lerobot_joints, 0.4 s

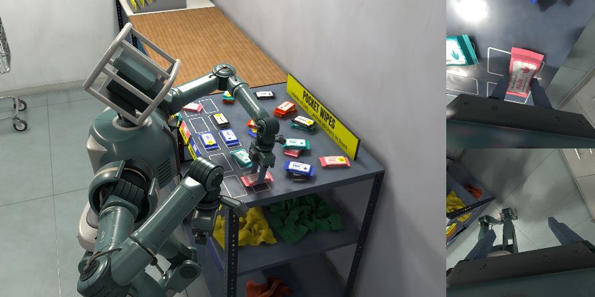R joints 146 81 -109 126 -60 114 -124, 279 -333 249, -1 0 -100, -9 -100 0, 110. L joints 98 46 -106 107 -79 80 83, 414 182 38, -13 -6 -99, 42 -91 0, 43. Torso joints 350. Base. Camera 355 -1083 1065, -4 81 -58, 100 6 1
{"right_j1.pos": 146.0, "right_j2.pos": 80.5, "right_j3.pos": -108.9, "right_j4.pos": 126.3, "right_j5.pos": -59.5, "right_j6.pos": 113.6, "right_j7.pos": -123.8, "right_grip.pos": 100, "left_j1.pos": 97.9, "left_j2.pos": 46.4, "left_j3.pos": -105.7, "left_j4.pos": 107.5, "left_j5.pos": -79.5, "left_j6.pos": 79.7, "left_j7.pos": 83.2, "left_grip.pos": 39, "t1.pos": 350.3, "forward.pos": 0.0, "left.pos": 0.0, "turn_left.pos": 0.0}

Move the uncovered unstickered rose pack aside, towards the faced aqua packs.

{"right_j1.pos": 146.0, "right_j2.pos": 80.5, "right_j3.pos": -108.9, "right_j4.pos": 126.3, "right_j5.pos": -59.5, "right_j6.pos": 113.7, "right_j7.pos": -123.8, "right_grip.pos": 100, "left_j1.pos": 101.1, "left_j2.pos": 57.1, "left_j3.pos": -106.5, "left_j4.pos": 106.3, "left_j5.pos": -81.7, "left_j6.pos": 88.1, "left_j7.pos": 33.4, "left_grip.pos": 39, "t1.pos": 349.9, "forward.pos": 0.0, "left.pos": 0.0, "turn_left.pos": 0.0}
